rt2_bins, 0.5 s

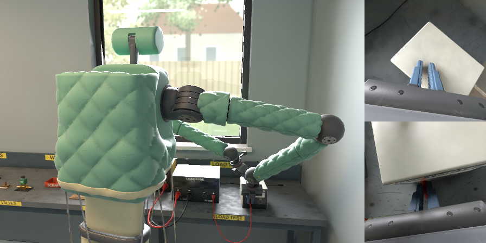R 544 -452 56, 44 11 -89, 25 -97 0, 10. L 677 -414 140, 40 -43 -81, -73 -68 0, 14. Base. Camera -1014 -616 762, 93 34 -16, 35 -94 0

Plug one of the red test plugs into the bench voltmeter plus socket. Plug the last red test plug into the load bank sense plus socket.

0 129 128 128 128 128 128 200 127 128 130 128 128 128 223 128 128 128
